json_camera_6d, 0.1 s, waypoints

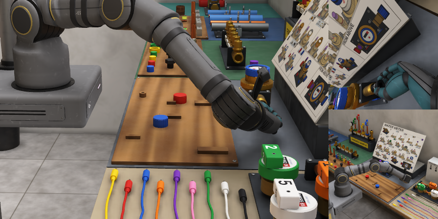R 217 -1 1191, 4 -33 94, 70 68 20, 16, tips 13 24 104, 20 51 105, 5 53 105. Base. Camera 1264, 0 -95 -32
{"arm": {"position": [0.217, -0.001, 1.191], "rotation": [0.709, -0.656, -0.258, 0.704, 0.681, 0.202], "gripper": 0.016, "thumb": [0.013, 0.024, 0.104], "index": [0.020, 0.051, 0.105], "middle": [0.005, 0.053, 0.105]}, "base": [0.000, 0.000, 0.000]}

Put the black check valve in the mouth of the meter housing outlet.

{"arm": {"position": [0.218, 0.000, 1.191], "rotation": [0.710, -0.657, -0.254, 0.704, 0.679, 0.209], "gripper": 0.021, "thumb": [0.013, 0.021, 0.104], "index": [0.021, 0.054, 0.105], "middle": [0.005, 0.056, 0.105]}, "base": [0.000, 0.000, 0.000]}
